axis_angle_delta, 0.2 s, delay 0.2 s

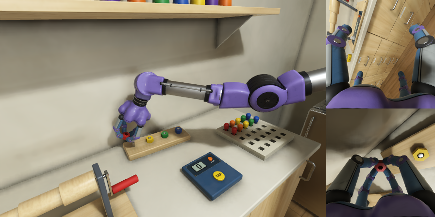R 876 -470 93, 42 -10 -90, -55 76 -35, 27, tips 0 -22 178, 22 0 178, -1 25 178, -25 1 178. L 694 356 39, 34 -78 -52, -94 -26 -22, 195, tips 0 110 179, 110 0 179, 0 -110 179, -110 0 179. Camera 685 167 519, 3 -90 -43, -100 -1 -4

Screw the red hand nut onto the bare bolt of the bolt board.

right position: 0.0 0.1 -2.2; rotation: -0.18 -0.94 -0.30 0.1; gripper: 1.3; thumb: 0.0 2.6 -1.6; index: -3.6 0.2 -2.5; middle: 0.1 -3.8 -2.6; ring: 3.7 -0.3 -2.5
left position: 0.0 0.0 0.0
